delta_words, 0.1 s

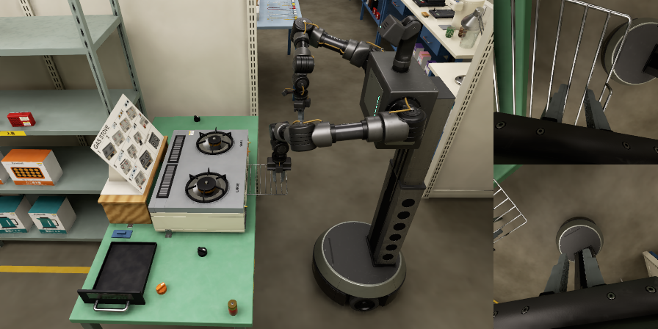R 237 1004 1502, 8 100 -4, 31 1 95, 23. L 113 1193 1273, 0 100 0, 100 0 -4, 28. Base. Camera 2120, -2 65 76, 100 4 0

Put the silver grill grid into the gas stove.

R near 1 L left 27 up 1 away 1 tipleft 1 close 28 B500500500
